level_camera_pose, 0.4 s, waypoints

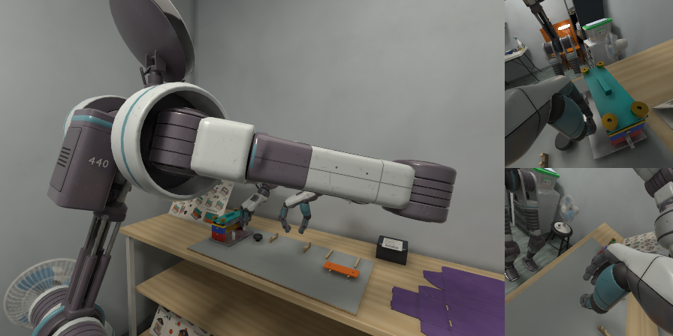R 182 374 969, 0 100 0, -94 0 35, 31, tips 21 32 153, 34 83 155, 9 84 154. L -22 467 1257, -21 97 15, 55 -1 84, 2, tips 22 -41 153, 24 -71 155, 9 -56 79. Camera 550, 1 14 99, 100 -4 0
R545593492500600500406500535031t500500500i500500500m500500500 L495617564479597515555499584002t500500500i500500500m500500500

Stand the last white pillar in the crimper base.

Rt501500500 L495622565479597515555498583000t501488497i502512496
